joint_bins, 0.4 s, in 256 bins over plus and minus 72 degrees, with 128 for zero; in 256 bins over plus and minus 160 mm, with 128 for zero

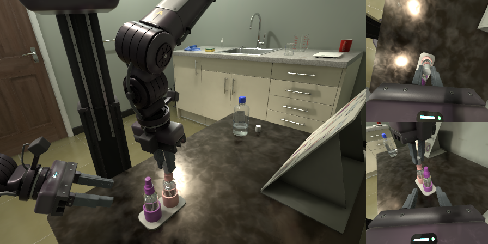R joints 15 27 -43 64 -50 15 -3, 419 -25 111, 11 88 -47, 99 -13 0, 48. L joints 66 20 -107 77 -70 -16 -87, 411 119 129, -10 14 -99, 83 56 0, 20. Torso joints 931. Base. Camera 820 2 436, -84 35 -42, 41 91 -6

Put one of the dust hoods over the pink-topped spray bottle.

128 128 128 128 128 128 128 111 127 139 128 140 141 123 124 27 128 128 128 128
